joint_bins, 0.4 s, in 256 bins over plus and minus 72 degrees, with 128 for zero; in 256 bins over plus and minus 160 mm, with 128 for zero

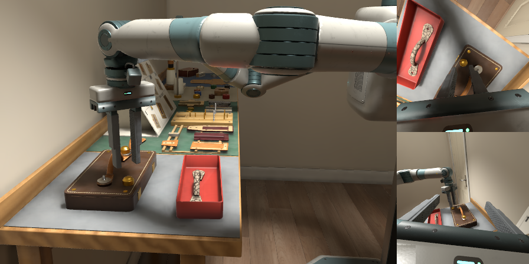R joints 56 29 -35 94 -74 51 -24, 710 -15 283, 24 97 -7, 93 -25 -26, 128. L joints 97 46 -98 77 -85 88 -18, 702 382 92, 0 0 -100, 75 66 0, 34. Torso joints 610. Base. Camera 455 1162 398, 11 -95 -29, -99 -11 0

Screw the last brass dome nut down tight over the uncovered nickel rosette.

128 128 128 128 128 128 128 255 127 129 127 128 128 126 138 67 128 128 128 128
